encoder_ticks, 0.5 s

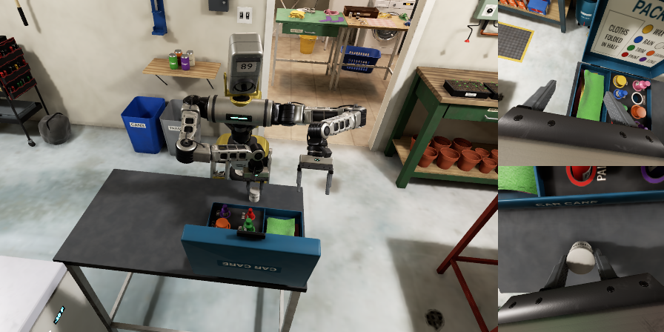R joints 85 -4 -97 103 -104 86 -82, 303 101 49, 13 2 -99, 18 -98 0, 46. L joints 130 67 -110 110 -96 73 44, 505 314 289, 61 0 -79, 0 -100 0, 90. Torso joints 379. Base. Camera 1285 140 1040, -76 -5 -65, -10 99 4
3015,2003,943,3222,864,3026,1118,46,3525,2811,796,3301,958,2876,2549,90,379,0,0,2048

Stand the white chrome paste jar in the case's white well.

3038,2005,971,3231,892,3046,1118,43,3525,2811,796,3301,958,2876,2549,90,380,0,0,2048
